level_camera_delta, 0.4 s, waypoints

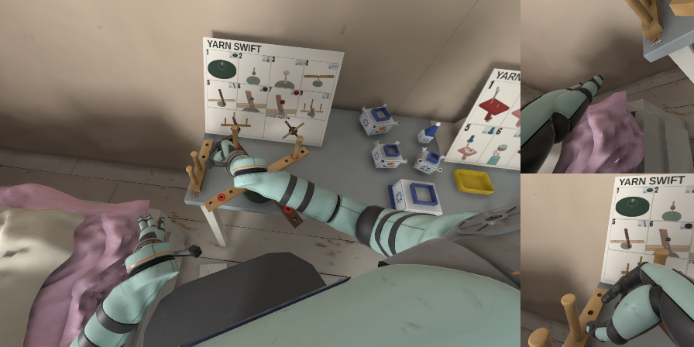R -122 558 369, -70 70 11, 16 0 99, 16, tips 13 20 105, 13 59 105, 6 36 62. L -237 619 130, -11 99 -9, 57 -1 -82, 25, tips 47 -87 63, 23 -121 81, 4 -129 85. Base. Camera 671, 3 87 49, 100 -4 0

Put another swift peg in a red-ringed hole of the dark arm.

R455545512500500500500t500500500i500499500m500500500 L500500500500500500499t500500500m500500500 B500500500
